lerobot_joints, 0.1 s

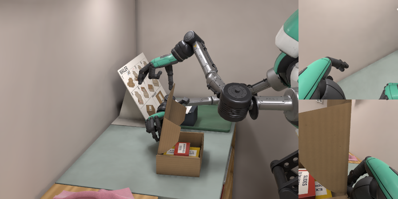R joints 62 26 -47 64 120 -55 -49, 622 -10 61, -12 69 -71, 54 65 53, 0, tips 14 42 124, 24 48 125, 6 53 125, -10 41 61, -22 40 55. L joints 101 17 -64 87 43 -92 58, 634 0 288, 20 -1 -98, -98 0 -20, 96, tips 15 12 123, 24 -106 124, 7 -107 125, -10 -41 66, -22 -39 59. Torso joints 176. Base. Camera 455 1573 736, 12 -94 -31, -99 -13 -1
{"right_j1.pos": 62.3, "right_j2.pos": 25.8, "right_j3.pos": -47.3, "right_j4.pos": 63.8, "right_j5.pos": 119.9, "right_j6.pos": -54.6, "right_j7.pos": -49.5, "right_grip.pos": 0, "right_thumb_x.pos": 13.5, "right_thumb_y.pos": 41.6, "right_thumb_z.pos": 123.8, "right_index_x.pos": 23.9, "right_index_y.pos": 47.8, "right_index_z.pos": 124.8, "right_middle_x.pos": 6.3, "right_middle_y.pos": 52.9, "right_middle_z.pos": 124.7, "right_ring_x.pos": -10.4, "right_ring_y.pos": 40.9, "right_ring_z.pos": 61.1, "right_little_x.pos": -21.6, "right_little_y.pos": 40.2, "right_little_z.pos": 55.0, "left_j1.pos": 101.2, "left_j2.pos": 17.0, "left_j3.pos": -63.7, "left_j4.pos": 86.6, "left_j5.pos": 42.8, "left_j6.pos": -92.3, "left_j7.pos": 57.5, "left_grip.pos": 100, "left_thumb_x.pos": 15.1, "left_thumb_y.pos": 11.6, "left_thumb_z.pos": 122.8, "left_index_x.pos": 23.6, "left_index_y.pos": -106.1, "left_index_z.pos": 124.1, "left_middle_x.pos": 6.7, "left_middle_y.pos": -106.6, "left_middle_z.pos": 125.4, "left_ring_x.pos": -9.8, "left_ring_y.pos": -40.6, "left_ring_z.pos": 66.1, "left_little_x.pos": -21.7, "left_little_y.pos": -38.9, "left_little_z.pos": 59.4, "t1.pos": 176.5, "forward.pos": 0.0, "left.pos": 0.0, "turn_left.pos": 0.0}

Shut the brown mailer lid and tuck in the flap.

{"right_j1.pos": 62.3, "right_j2.pos": 25.6, "right_j3.pos": -47.3, "right_j4.pos": 63.4, "right_j5.pos": 120.0, "right_j6.pos": -54.7, "right_j7.pos": -49.7, "right_grip.pos": 0, "right_thumb_x.pos": 14.6, "right_thumb_y.pos": 45.6, "right_thumb_z.pos": 122.5, "right_index_x.pos": 24.1, "right_index_y.pos": 49.1, "right_index_z.pos": 124.9, "right_middle_x.pos": 6.3, "right_middle_y.pos": 52.9, "right_middle_z.pos": 124.3, "right_ring_x.pos": -10.5, "right_ring_y.pos": 41.1, "right_ring_z.pos": 60.9, "right_little_x.pos": -21.3, "right_little_y.pos": 40.2, "right_little_z.pos": 54.9, "left_j1.pos": 99.6, "left_j2.pos": 20.3, "left_j3.pos": -64.0, "left_j4.pos": 97.1, "left_j5.pos": 44.2, "left_j6.pos": -97.5, "left_j7.pos": 62.7, "left_grip.pos": 99, "left_thumb_x.pos": 15.0, "left_thumb_y.pos": 12.3, "left_thumb_z.pos": 122.6, "left_index_x.pos": 23.5, "left_index_y.pos": -105.6, "left_index_z.pos": 124.5, "left_middle_x.pos": 6.7, "left_middle_y.pos": -107.0, "left_middle_z.pos": 124.8, "left_ring_x.pos": -9.8, "left_ring_y.pos": -40.6, "left_ring_z.pos": 66.2, "left_little_x.pos": -21.5, "left_little_y.pos": -38.9, "left_little_z.pos": 59.4, "t1.pos": 176.5, "forward.pos": 0.0, "left.pos": 0.0, "turn_left.pos": 0.0}
